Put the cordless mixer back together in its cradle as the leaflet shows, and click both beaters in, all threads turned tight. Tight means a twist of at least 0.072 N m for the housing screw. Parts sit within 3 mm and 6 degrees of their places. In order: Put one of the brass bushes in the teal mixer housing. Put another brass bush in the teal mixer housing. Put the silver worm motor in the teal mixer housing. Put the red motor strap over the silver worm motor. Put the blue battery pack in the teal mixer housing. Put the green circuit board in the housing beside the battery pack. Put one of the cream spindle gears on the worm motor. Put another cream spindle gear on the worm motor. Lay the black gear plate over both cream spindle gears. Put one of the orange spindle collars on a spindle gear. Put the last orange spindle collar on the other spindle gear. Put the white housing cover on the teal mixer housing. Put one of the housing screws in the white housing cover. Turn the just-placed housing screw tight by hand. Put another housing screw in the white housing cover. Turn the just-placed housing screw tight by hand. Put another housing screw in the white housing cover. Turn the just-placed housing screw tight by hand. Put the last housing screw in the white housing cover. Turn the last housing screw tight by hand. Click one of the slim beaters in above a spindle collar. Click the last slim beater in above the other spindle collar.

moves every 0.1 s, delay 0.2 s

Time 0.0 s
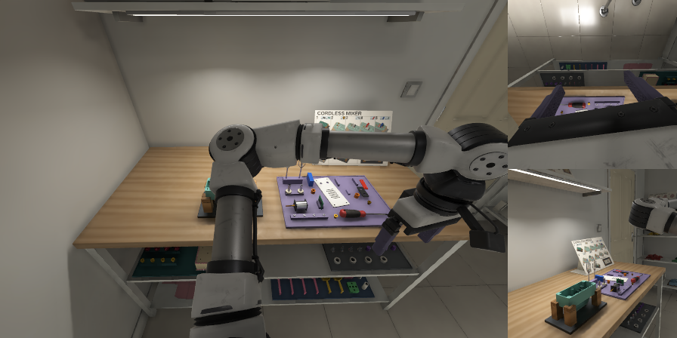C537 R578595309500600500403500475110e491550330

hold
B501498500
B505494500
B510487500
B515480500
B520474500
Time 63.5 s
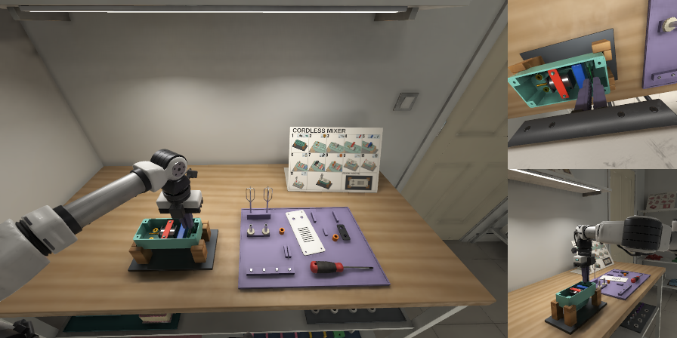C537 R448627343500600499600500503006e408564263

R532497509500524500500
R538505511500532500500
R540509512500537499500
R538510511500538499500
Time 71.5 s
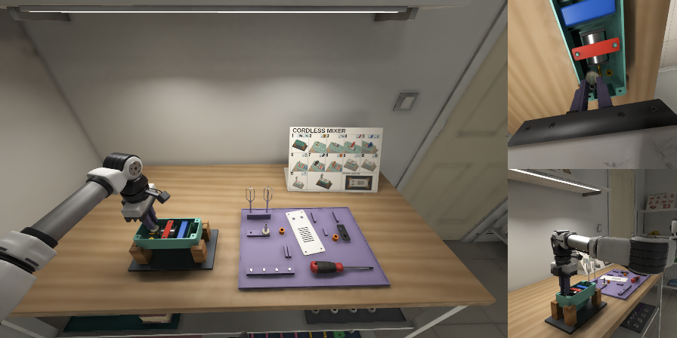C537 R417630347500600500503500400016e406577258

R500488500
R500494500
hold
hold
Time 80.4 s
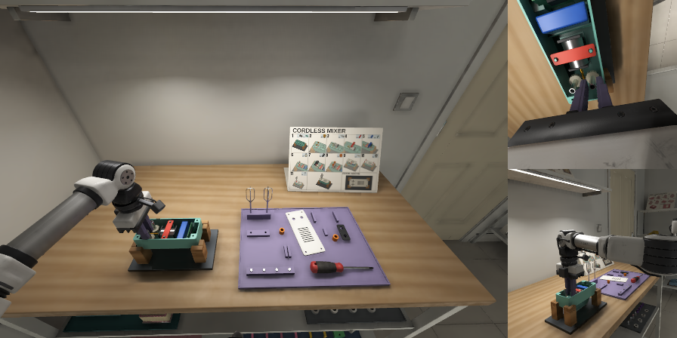C537 R418630338501600500502500400016e405575249

R500486500
R500485500
R500488500
hold
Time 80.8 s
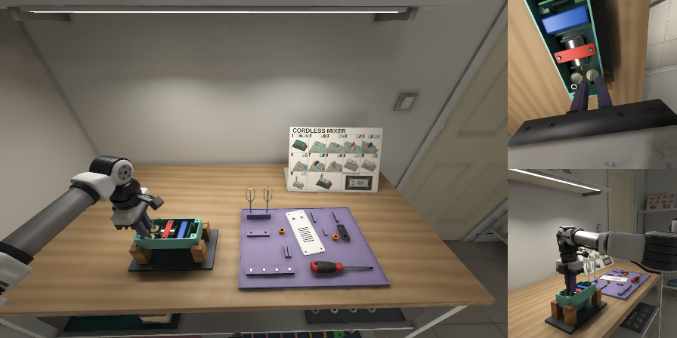C537 R418625338501600500502500400016e405573249

hold
R500500500
hold
R504498501500499500524
R513494502500497500500
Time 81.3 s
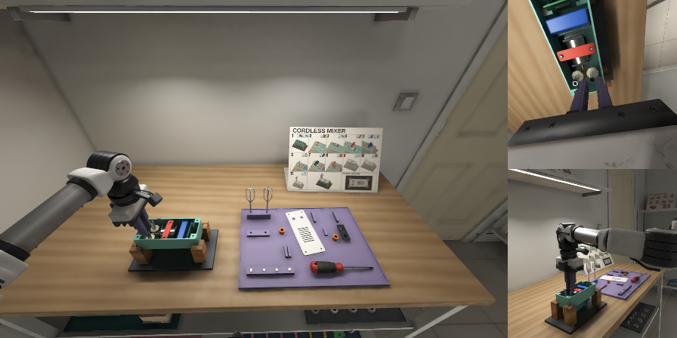C537 R418624338501600500502500400016e406572250

R528493503500495501500
R545497505500492501500
R557502507500488500500
R562505507500486499500
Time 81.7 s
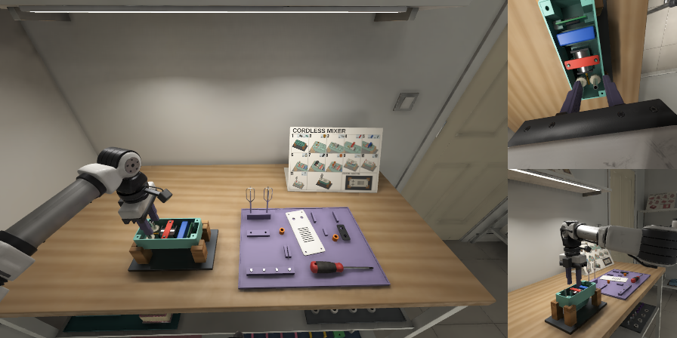C537 R429622340500600500510500400040e406570253

R563508507500485499500
R564509507500483500500e508499537
R564510508500482500500e511501542
R564510508500481500500
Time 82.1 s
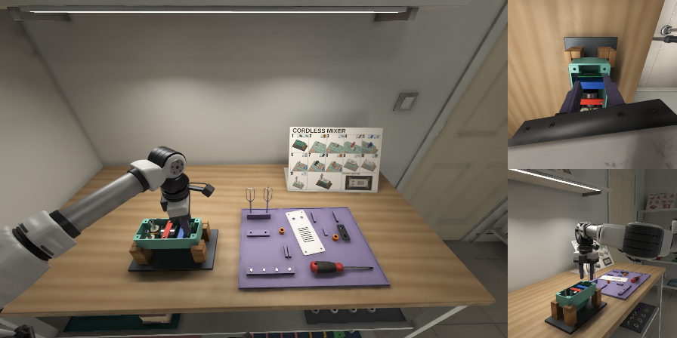C537 R452624343500600500528500404040e408568262

R564510507500481499500
R564509507500480499500
R564509507500479499500
R564510507500479499500
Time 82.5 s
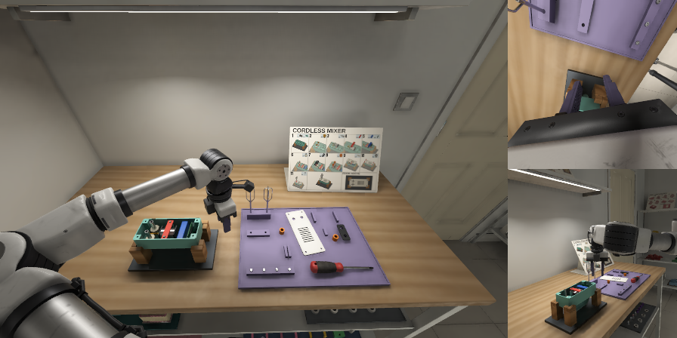C537 R482629346500600499557499418040e416567286

R564510508500479499500
R564509508500479499500
R564509507500479500500e543504545
R564510507500480500500
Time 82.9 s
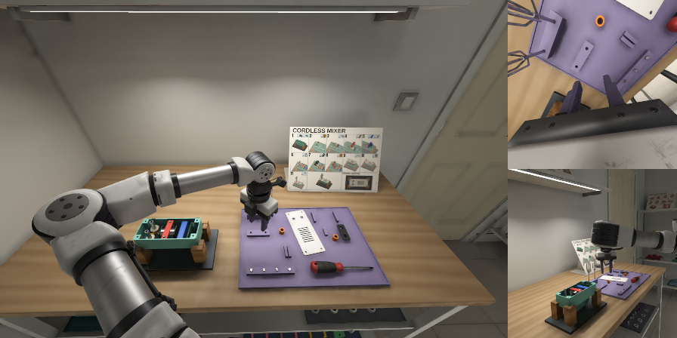C537 R509633350500600499579499439040e431566307

R564510507500480499500
R564509507501480499500
R564509507501481499500
R564509507500482499500
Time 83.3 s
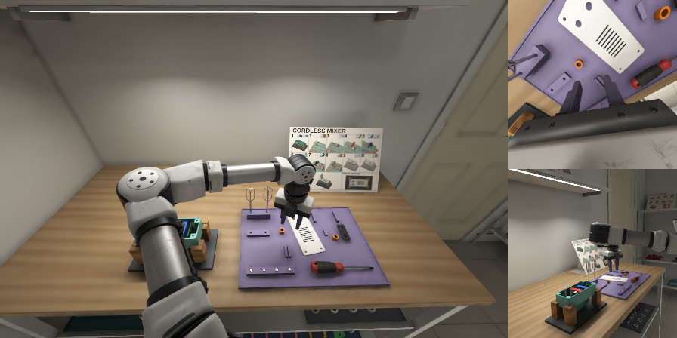C537 R536637353500600498593499464040e452568323

R563511507500483499500
R563512507500484499500
R560513507500486499500
R555515506500488499500
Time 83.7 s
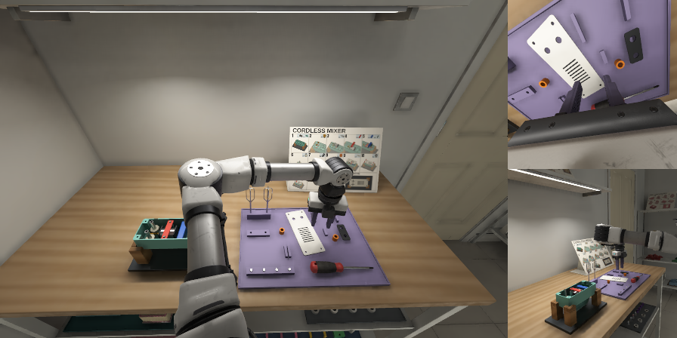C537 R563642356501600498599499489040e476571333

R543515505501491499500
R526514503501495500500
R512510502
hold
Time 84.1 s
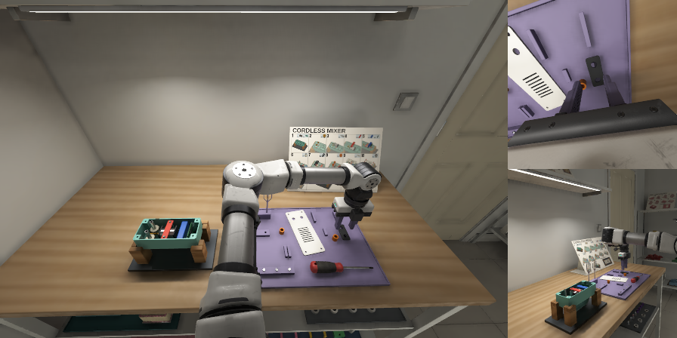C537 R581648358501600499600499502040e494575336

hold
hold
hold
R499508502
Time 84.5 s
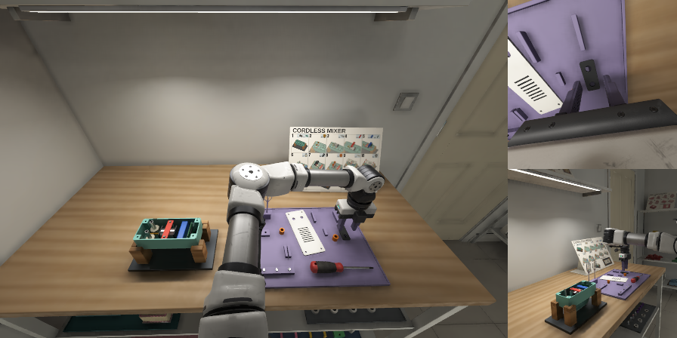C537 R583649358501600499600499502040e496576336

R498515502
R498516501
R499511500
hold
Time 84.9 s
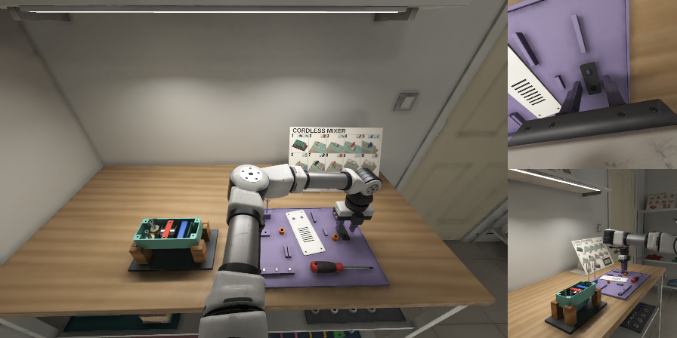C537 R582654358501600499600499502040e496578336

R500501500
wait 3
R500501500
hold
hold
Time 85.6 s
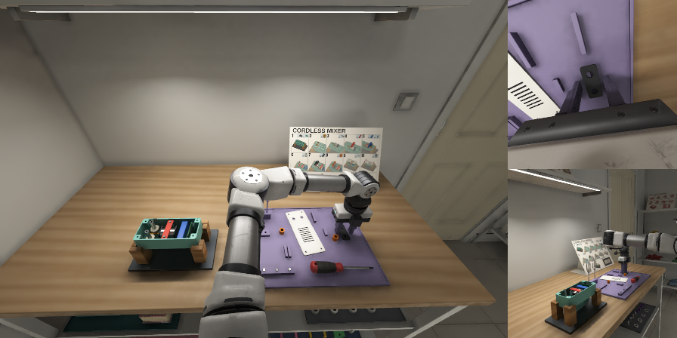C537 R582655358501600499600499502040e496579336

hold
R500500500500499500460
hold
hold
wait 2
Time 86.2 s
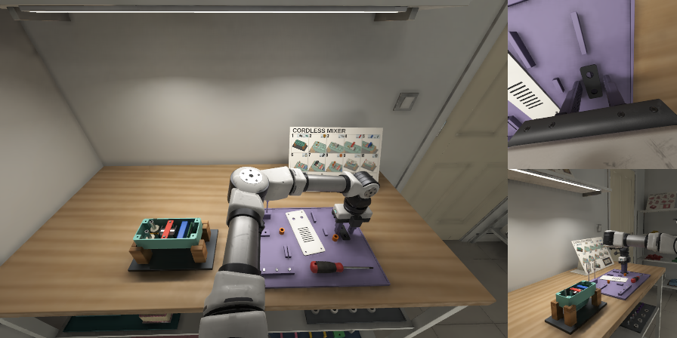C537 R582655358501600499600499503040e496579336

hold
hold
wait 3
R495491500
R487482499
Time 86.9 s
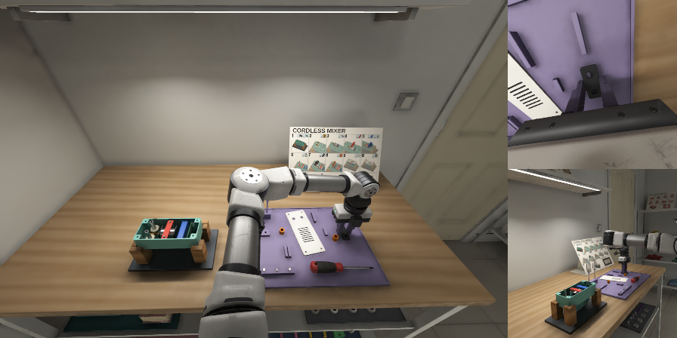C537 R582655358501600499600499503027e496579336

R469477498e468488498
R451478496e452489495
R439481495
R434483494500501501500
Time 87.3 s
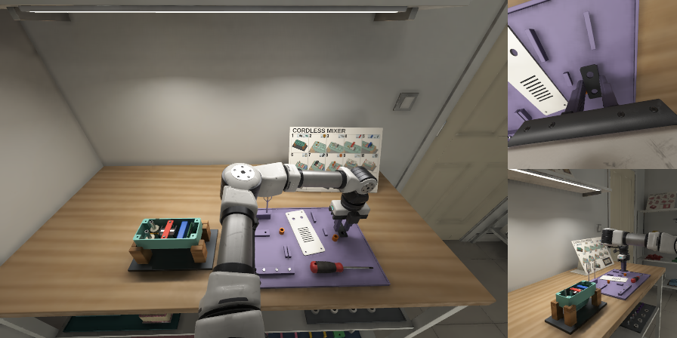C537 R573648358502600500600499503027e483574335

R433486494
R433486494
R432487494
R432487494
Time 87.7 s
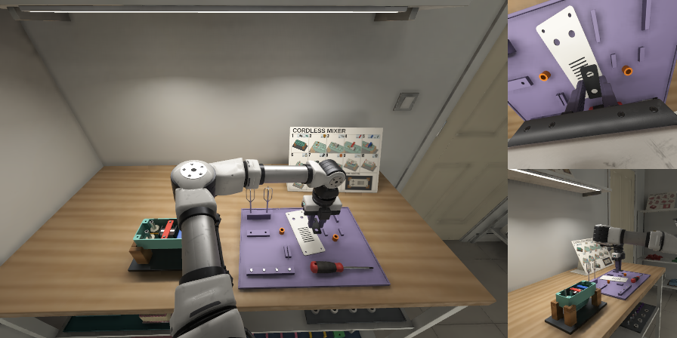C537 R549642355501600500600499502027e463570329

R433487494
R432487495499500501500
R432487495
R433487494e460496454
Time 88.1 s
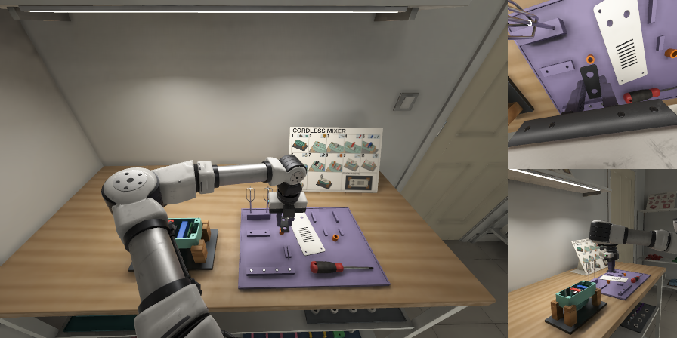C537 R518635352501600500600499502027e434565310

R433487494e463499452
R434487494
R434487494
R433487494
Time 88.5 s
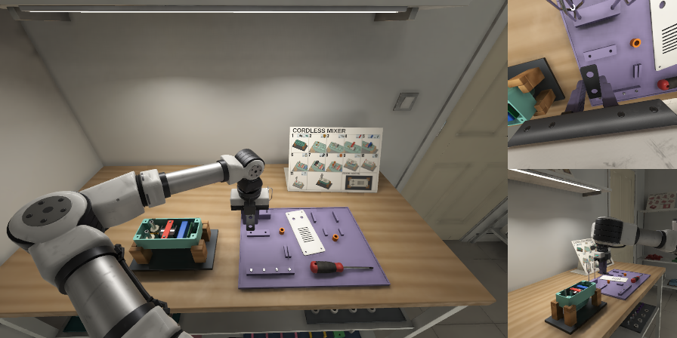C537 R493630350501600500600499502027e422564295

R433487494
R434487494
R434487494500500501500
R433488494
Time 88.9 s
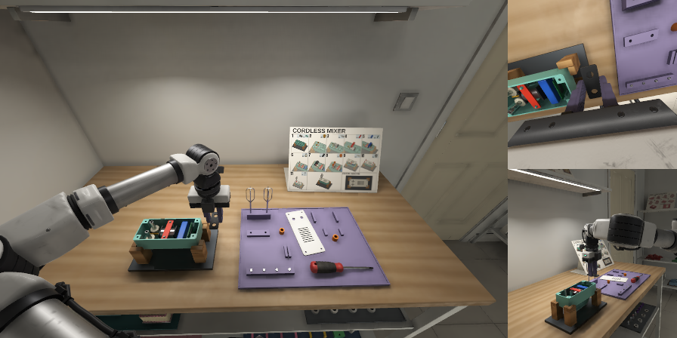C537 R465625348501600499600499502027e412563274

R433492494
R435496494
R444504495
R457511497
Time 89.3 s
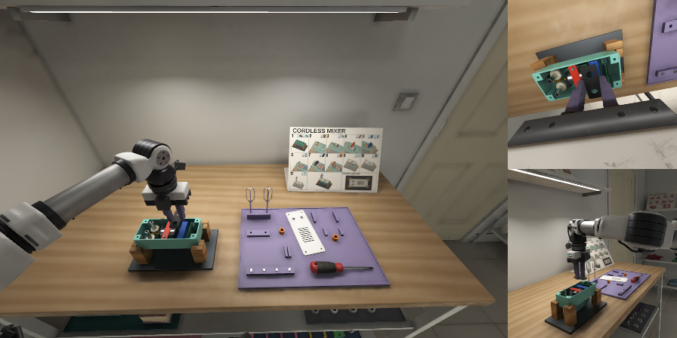C537 R433620345501600500600499502027e408563257

R476514498
R490512499
R497507500
hold
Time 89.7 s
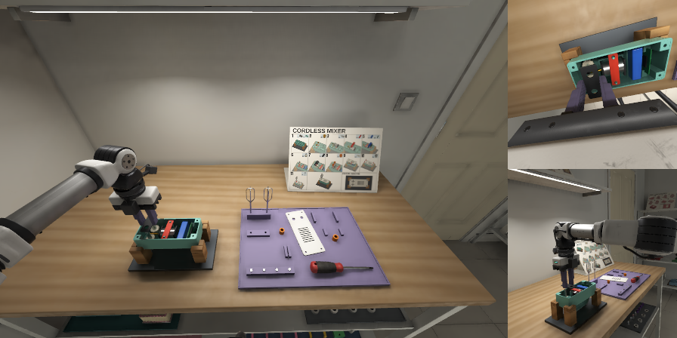C537 R418624343501600499600499502027e407566254

hold
hold
R501501500499500500500
R500502500498500500500
R500503500
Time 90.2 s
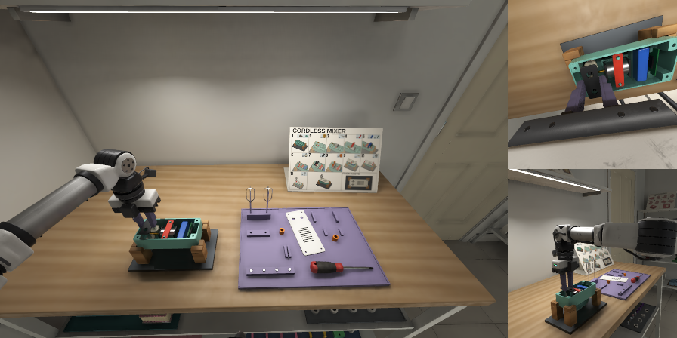C537 R417625343501600499600499502027e407566254

R500504500
R500504500
R500505500
R500505500
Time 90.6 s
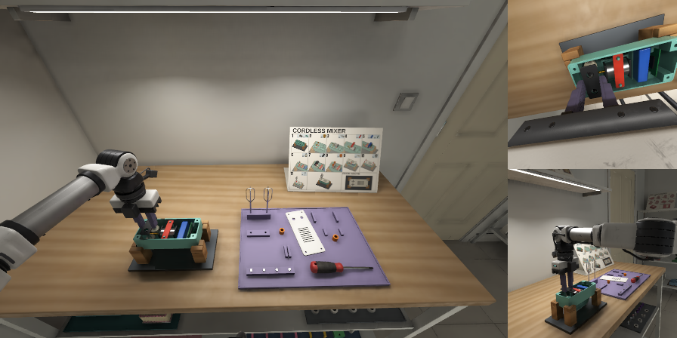C537 R417627343501600498600500502027e407567255

R500506500
R500506500
R500506500
R500505500
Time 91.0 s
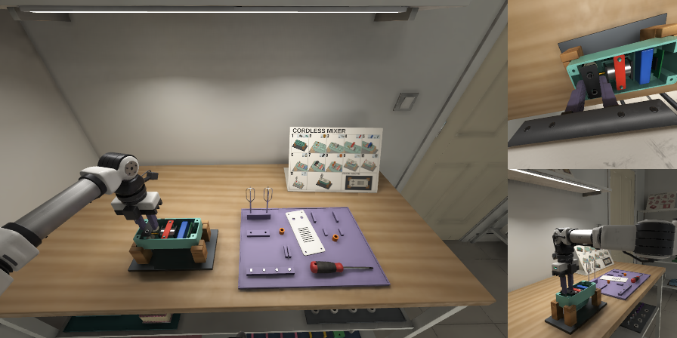C537 R417629343501600498600499502027e407567255

R500506500
R500506500
R500506500
R500505500e499507500
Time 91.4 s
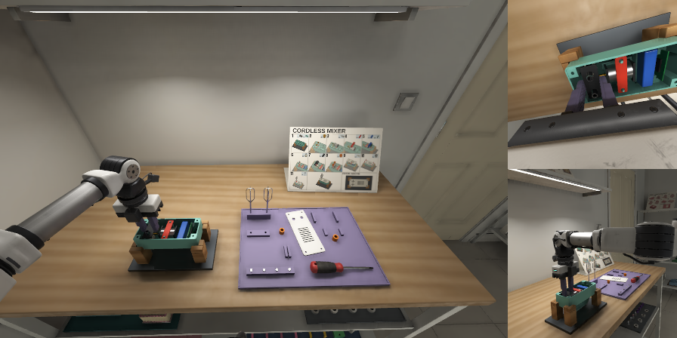C537 R417631343501600498600499502027e406569255

R500505500
R500506500
R500506500
R500504500
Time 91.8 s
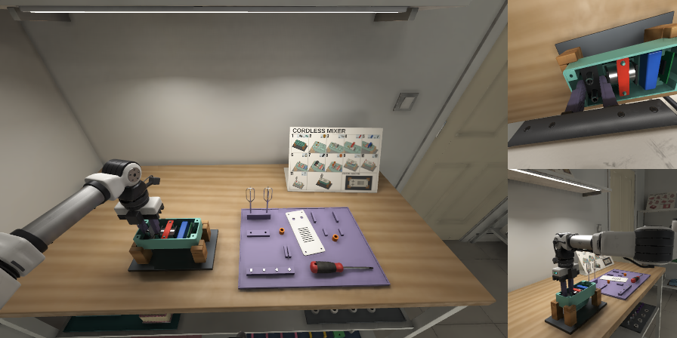C537 R417634343501600498600499502027e406571255

R500502500
hold
hold
R500501499499499499510
